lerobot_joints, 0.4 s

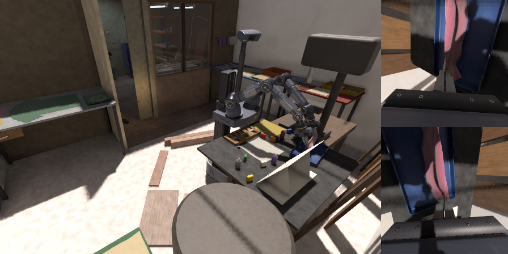R joints -21 60 -22 69 -13 25 -72, 708 -117 925, 52 1 -85, 85 1 52, 2. L joints -28 64 -25 66 -11 28 -65, 705 57 925, 52 0 -85, -85 -1 -52, 2. Torso joints 544. Base. Camera 989 -1538 1759, -64 58 -51, 67 74 0
{"right_j1.pos": -20.9, "right_j2.pos": 59.8, "right_j3.pos": -21.8, "right_j4.pos": 69.2, "right_j5.pos": -12.5, "right_j6.pos": 25.0, "right_j7.pos": -72.1, "right_grip.pos": 2, "left_j1.pos": -28.2, "left_j2.pos": 64.3, "left_j3.pos": -25.4, "left_j4.pos": 65.7, "left_j5.pos": -10.9, "left_j6.pos": 28.1, "left_j7.pos": -65.1, "left_grip.pos": 2, "t1.pos": 544.4, "forward.pos": 0.0, "left.pos": 0.0, "turn_left.pos": 0.0}

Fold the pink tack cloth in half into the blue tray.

{"right_j1.pos": -18.5, "right_j2.pos": 62.4, "right_j3.pos": -19.8, "right_j4.pos": 55.4, "right_j5.pos": -12.7, "right_j6.pos": 31.3, "right_j7.pos": -74.2, "right_grip.pos": 1, "left_j1.pos": -25.2, "left_j2.pos": 66.8, "left_j3.pos": -24.0, "left_j4.pos": 51.4, "left_j5.pos": -11.3, "left_j6.pos": 34.3, "left_j7.pos": -67.3, "left_grip.pos": 0, "t1.pos": 544.3, "forward.pos": -0.1, "left.pos": -0.1, "turn_left.pos": 0.0}
